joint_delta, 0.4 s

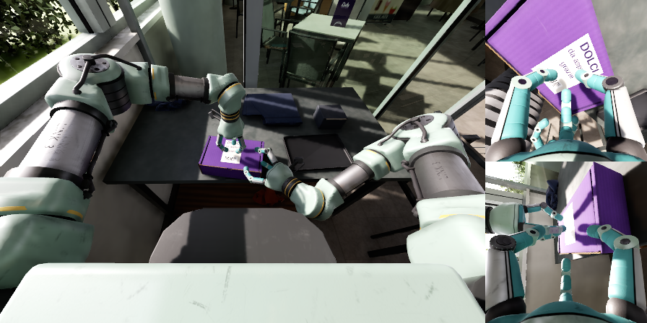R joints 82 35 -137 138 -10 -89 -23, 438 -51 924, 77 58 -28, -39 8 -92, 73, tips 0 -44 146, 39 22 146, -39 22 146. L joints 96 15 -109 88 -109 86 37, 518 39 908, 0 0 -100, 99 -16 0, 34, tips 0 25 147, 22 -12 147, -22 -12 147. Torso joints 376. Base. Camera 100 -2 1400, 58 0 -82, 0 -100 0

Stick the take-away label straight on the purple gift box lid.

R570692450394022903642501t500500500i500500500m500500500 L498520499570479493556499t500499500i499500500m501500500 B500500500
